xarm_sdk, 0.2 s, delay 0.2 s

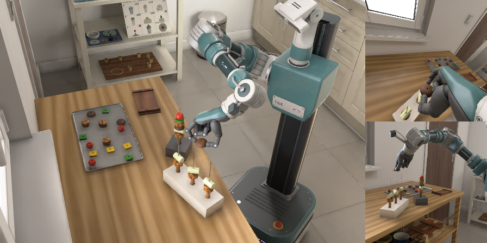R 592 -44 995, 34 6 -94, 26 -96 4, 17, tips 17 25 107, 18 68 108, 6 44 65, -10 42 58, -22 41 53. Base. Camera 1335 469 1820, -61 -48 -63, -63 78 2
arm.set_servo_cartesian([591.7, -43.7, 994.8, 177.8, -20.1, 16.1])
arm.set_gripper_position(146)
arm.move_thumb(17.1, 24.5, 106.6)
arm.move_index(17.5, 68.3, 107.9)
arm.move_middle(6.2, 43.8, 65.1)
arm.move_ring(-10.0, 42.4, 57.9)
arm.move_little(-21.5, 40.9, 52.8)
base.move(0.0, 0.0, 0.0)

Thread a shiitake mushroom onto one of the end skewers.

arm.set_servo_cartesian([581.8, 3.2, 988.1, 178.5, -21.4, 20.3])
arm.set_gripper_position(16)
arm.move_thumb(17.0, 26.3, 105.6)
arm.move_index(17.6, 64.8, 106.6)
arm.move_middle(6.2, 43.8, 65.0)
arm.move_ring(-10.1, 42.6, 57.7)
arm.move_little(-21.1, 40.9, 52.8)
